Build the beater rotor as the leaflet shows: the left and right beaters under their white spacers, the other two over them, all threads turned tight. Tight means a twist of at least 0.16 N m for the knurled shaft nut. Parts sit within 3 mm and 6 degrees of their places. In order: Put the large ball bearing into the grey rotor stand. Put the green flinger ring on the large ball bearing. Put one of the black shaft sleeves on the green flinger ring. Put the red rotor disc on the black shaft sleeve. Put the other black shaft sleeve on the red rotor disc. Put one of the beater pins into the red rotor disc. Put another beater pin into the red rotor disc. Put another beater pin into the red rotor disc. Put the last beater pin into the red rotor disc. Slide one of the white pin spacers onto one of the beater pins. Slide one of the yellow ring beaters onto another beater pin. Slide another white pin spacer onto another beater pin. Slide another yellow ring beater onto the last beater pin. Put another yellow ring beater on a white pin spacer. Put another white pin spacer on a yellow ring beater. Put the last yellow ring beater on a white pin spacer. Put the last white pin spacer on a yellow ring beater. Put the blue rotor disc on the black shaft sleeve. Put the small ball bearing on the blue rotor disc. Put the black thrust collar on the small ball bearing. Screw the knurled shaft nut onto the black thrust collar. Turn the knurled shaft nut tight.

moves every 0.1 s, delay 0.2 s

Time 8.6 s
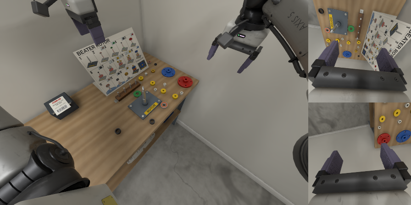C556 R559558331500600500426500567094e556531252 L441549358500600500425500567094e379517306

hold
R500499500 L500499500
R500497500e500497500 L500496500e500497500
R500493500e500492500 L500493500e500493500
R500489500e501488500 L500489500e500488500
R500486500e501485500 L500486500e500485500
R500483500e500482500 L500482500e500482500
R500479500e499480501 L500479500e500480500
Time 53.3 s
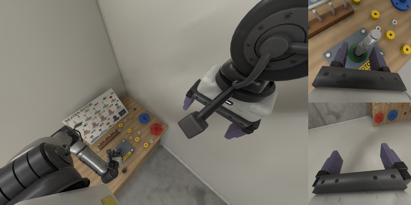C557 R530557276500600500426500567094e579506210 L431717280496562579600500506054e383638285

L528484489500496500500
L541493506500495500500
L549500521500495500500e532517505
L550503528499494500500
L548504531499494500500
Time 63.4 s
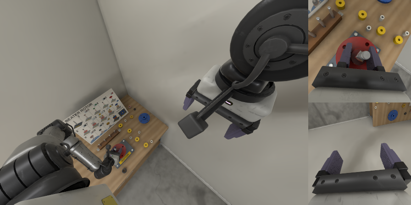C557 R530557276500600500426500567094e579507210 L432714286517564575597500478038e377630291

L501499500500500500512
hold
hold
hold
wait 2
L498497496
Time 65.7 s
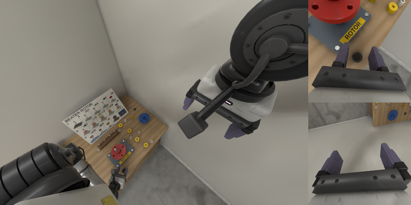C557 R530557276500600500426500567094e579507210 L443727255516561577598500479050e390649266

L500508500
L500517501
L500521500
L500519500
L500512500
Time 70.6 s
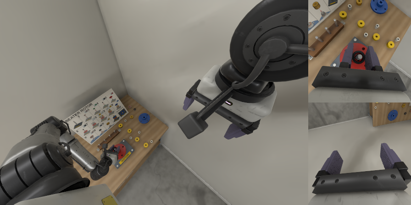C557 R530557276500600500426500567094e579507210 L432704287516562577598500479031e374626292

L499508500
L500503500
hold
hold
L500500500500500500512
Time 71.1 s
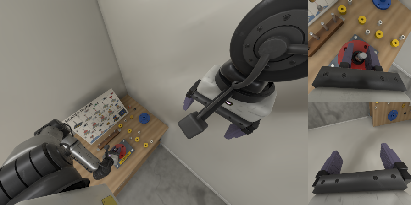C557 R530557276500600500426500567094e579507210 L432709287516562577598500479031e375628290

hold
hold
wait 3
L499497496
L498492490
L496486481
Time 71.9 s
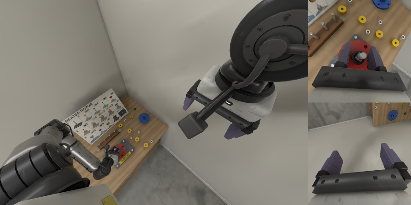C557 R530557276500600500426500567094e579507210 L432709287516561577598500479043e375628290

L495480474e495499495
L493477470499499500500e494498495
L491476470497498500500
L483478480492496500500
L472484497488493499500
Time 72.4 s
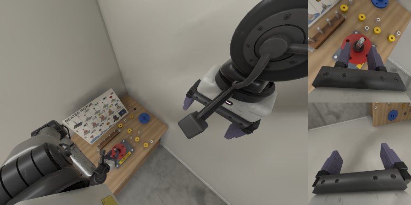C557 R530557276500600500426500567094e579506210 L429700275516562576598500480043e372626288

L467492518485492499500
L470501531484491499500
L477507539483491499500
L482511542483491499500
L486513543483491499500
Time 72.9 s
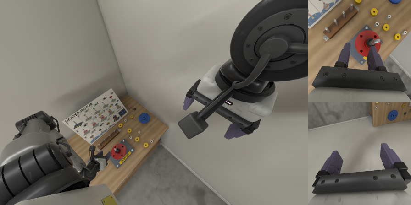C557 R530557276500600500426500567094e579507210 L415695280508579561600495494043e366607299

L490515543484491499500
L493517543484492499500
L496518543483492500500
L499519541483491500500
L503520540483491499500
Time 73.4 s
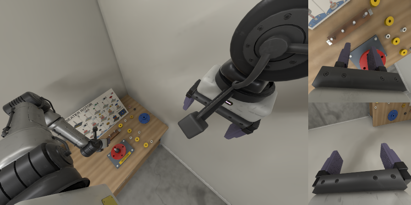C557 R530557276500600500426500567094e579506210 L410703302502593536599494511043e368593309

L505523538483491499500
L507526535484491499500
L508526525486492499500
L506523514490495499500
L503515506494497499500
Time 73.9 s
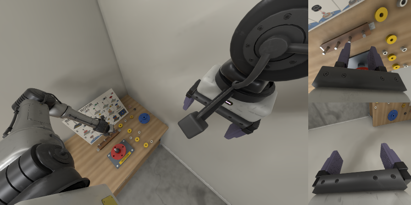C557 R530557276500600500426500567094e579506210 L412715322499600508596498527043e374598313

L500507501
hold
hold
hold
L499508500500500500483
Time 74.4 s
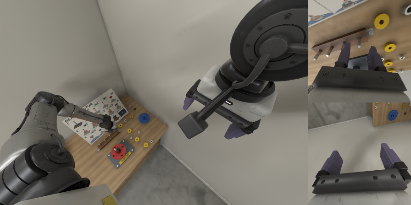C557 R530557276500600500426500567094e579507210 L413720324500600500595500531043e376602313

L499515500
L500519500
L500516500
L499510500
L500504500
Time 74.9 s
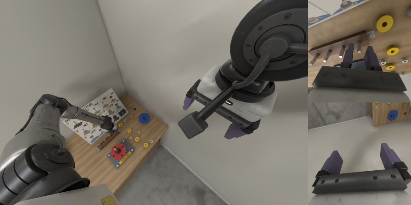C557 R530557276500600500426500567094e579507210 L413727325500600500595500531026e378607312

hold
hold
L500500500500500500481
hold
hold
hold
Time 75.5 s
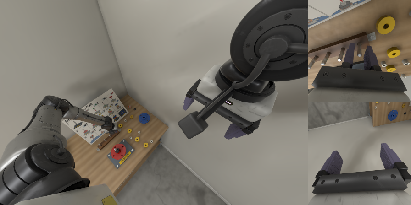C557 R530557276500600500426500567094e579507210 L413728324500600500595500531023e379608312

hold
hold
L500498500
L500492500500500500497
L500483499500499501500
L502472493500495500500
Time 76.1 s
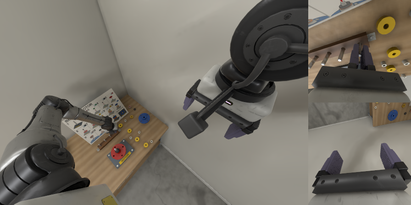C557 R530557276500600500426500567094e579507210 L413727324500600500595500531009e378607312

L505465484500490500500
L508466472499485500500
L511471463499483500500
L513476456500482500500
L514479455500482500500
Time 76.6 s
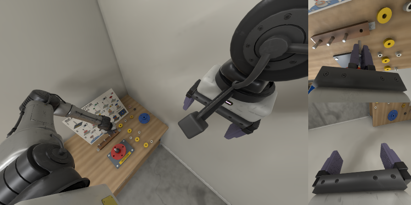C557 R530557276500600500426500567094e579507210 L414714318500600500590500543009e373597313

L514484455500482500500
L513489457500483500500
L511496465499487500500
L507502477499491500500
L504503490500495500500
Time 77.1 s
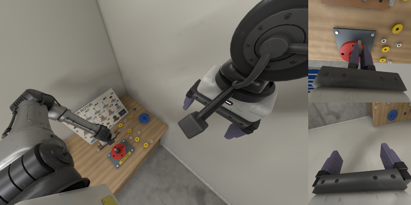C557 R530557276500600500426500567094e579507210 L422704294500600500571500570009e370597310

hold
hold
hold
hold
L500505501
L500509501
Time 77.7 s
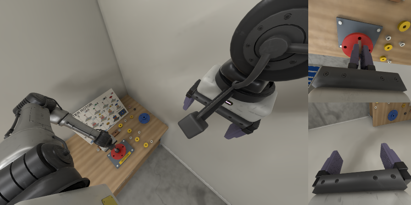C557 R530557276500600500426500567094e579507210 L423704290500600500567500575009e370599309

L500510500
L500509500
L499510500
L500509500
L500506500
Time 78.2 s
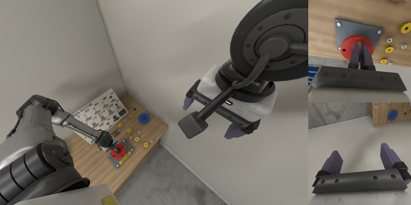C557 R530557276500600500426500567094e579507210 L423709290500600500567500575009e371603308

L500502500
hold
hold
L500500500501500500517
hold
L500500500500500500500
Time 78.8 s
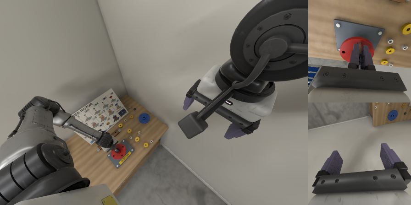C557 R530557276500600500426500567094e579507210 L423711290500600501567500575009e371604307

hold
hold
hold
hold
hold
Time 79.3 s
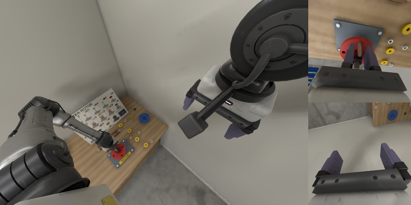C557 R530557276500600500426500567094e579507210 L423711290500600501567500575026e371604308

L500496500
L500489500
L496482505500497500500
L489478515500491500500
L481484526500486500500
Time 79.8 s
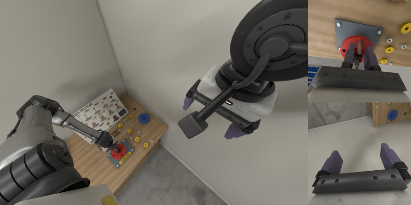C557 R530557276500600500426500567094e579507210 L423707291500600501566500575026e370600308

L475497533500484500500
L473510535500483500500
L473518536500482500500
L476525532500483499500
L481532526500484499500
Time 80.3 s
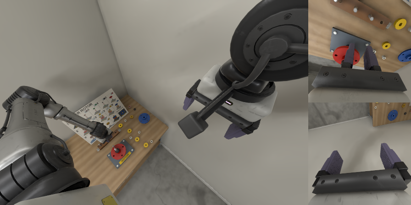C557 R530557276500600500426500567094e579507210 L410706307499600500542500591026e369590311

L487532517500486500500
L493526509500489500500
L497516503500494500500
L499507501
L500501500500499501500
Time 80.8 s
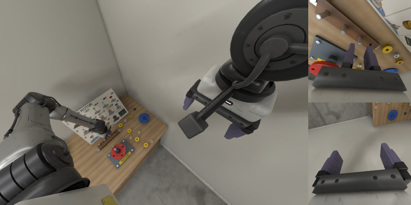C557 R530557276500600500426500567094e579507210 L404719315500600500522500598026e370598309

hold
L500500500500500500500
L499504500
L499511500e505508501
L499516500
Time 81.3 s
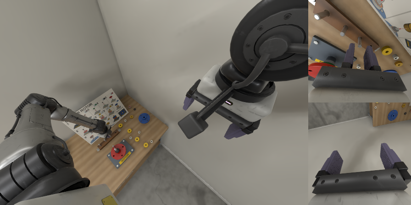C557 R530557276500600500426500567094e579507210 L404721315500600500520500598026e371600309

L500518500
L499514499
L500507500
hold
hold
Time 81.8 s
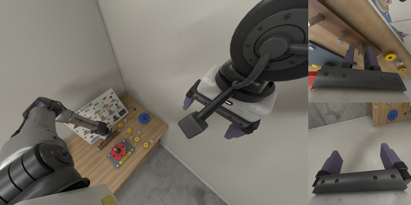C557 R530557276500600500426500567094e579507210 L404728315500600500521500598026e373606308

hold
L500500500500500500481
hold
hold
hold
hold
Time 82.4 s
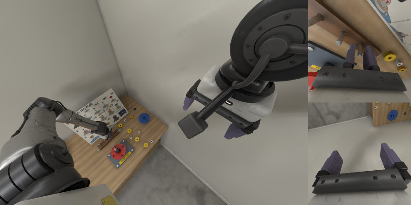C557 R530557276500600500426500567094e579507210 L404728315500600500521500598013e373606308

hold
L500494500
L500484500
L499474494500496500500
L497466482500489500500
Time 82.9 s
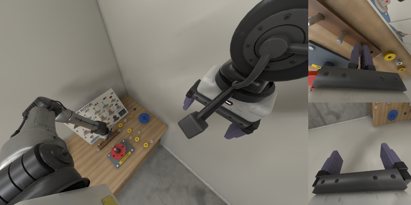C557 R530557276500600500426500567094e579507210 L404726315500600500521500598009e373605308

L497464469500483500500
L499467461500480500500
L505471456500480500500
L511474454500479500500
L519476455500479500500
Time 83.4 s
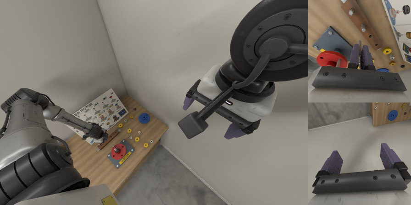C557 R530557276500600500426500567094e579507210 L404708300500600500493500600009e367590309

L526480458499479500500
L532487461499479499500
L537497465500479500500
L534506474500482500500
L524514485500487500500
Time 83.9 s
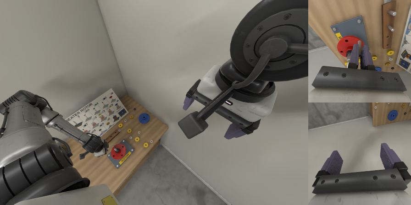C557 R530557276500600500426500567094e579507210 L417700279500600500457500590009e365596305

L511514496500492500500
L504509499
hold
L499500500
hold
